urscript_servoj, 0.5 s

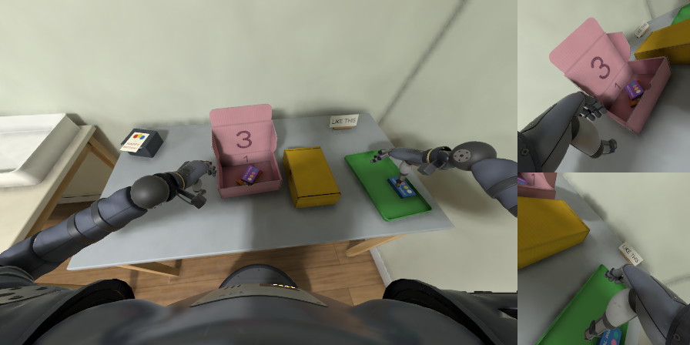R joints 0 75 -8 96 86 -48 -19, 489 -469 873, 0 0 -100, 93 37 0, 96, tips 15 -11 123, 22 106 124, 4 105 125, -13 107 122, -28 105 102. L joints 16 57 -40 137 21 -63 45, 434 175 887, 20 -7 -98, -92 33 -21, 52, tips 15 -13 125, 21 -81 125, 4 -81 125, -12 -81 122, -28 -83 109. Torso joints 691. Base. Head 0 55. Camera 122 0 1392, 57 0 -82, 0 -100 0
servoj([-0.0008, 1.3148, -0.1337, 1.6701, 1.5056, -0.8441, -0.3372]) # right
rq_move(0) # right
set_thumb([0.015, -0.011, 0.123]) # right
set_index([0.022, 0.106, 0.124]) # right
set_middle([0.004, 0.105, 0.125]) # right
set_ring([-0.013, 0.107, 0.122]) # right
set_little([-0.028, 0.105, 0.102]) # right
servoj([0.2760, 0.9960, -0.6900, 2.3931, 0.3677, -1.0979, 0.7873]) # left
rq_move(116) # left
set_thumb([0.015, -0.013, 0.125]) # left
set_index([0.021, -0.081, 0.125]) # left
set_middle([0.004, -0.081, 0.125]) # left
set_ring([-0.012, -0.081, 0.122]) # left
set_little([-0.028, -0.083, 0.109]) # left
set_torso([0.691])
set_base([0.000, 0.000, 0.0000])
set_head([-0.0002, 0.9600])

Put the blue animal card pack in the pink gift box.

servoj([0.0236, 1.2541, -0.0984, 1.3336, 1.6138, -0.8596, -0.5777]) # right
set_index([0.021, 0.106, 0.124]) # right
set_middle([0.004, 0.106, 0.125]) # right
set_ring([-0.012, 0.106, 0.122]) # right
set_thumb([0.015, -0.014, 0.125]) # left
set_index([0.022, -0.081, 0.125]) # left
set_middle([0.004, -0.081, 0.126]) # left
set_ring([-0.012, -0.080, 0.122]) # left
